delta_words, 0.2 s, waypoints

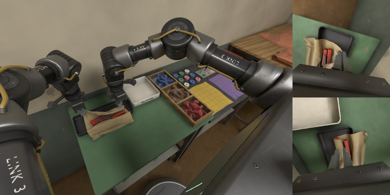R -119 548 445, 0 100 0, 58 0 -81, 12. L -294 545 386, -1 100 1, -58 -1 82, 2. Base. Camera 615, 3 74 67, 100 -5 0

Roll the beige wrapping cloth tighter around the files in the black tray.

R left 1 down 9 away 7 tipaway 0 close 2 L right 16 near 6 tipaway 2 tipleft 1 open 3
